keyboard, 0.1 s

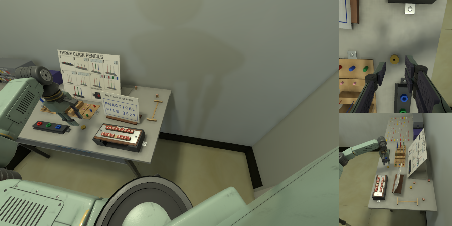R -478 482 386, 1 100 0, -16 0 -99, 36. Base. Camera 1345, 0 75 66, 100 0 0

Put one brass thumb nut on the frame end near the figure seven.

> a2 f8
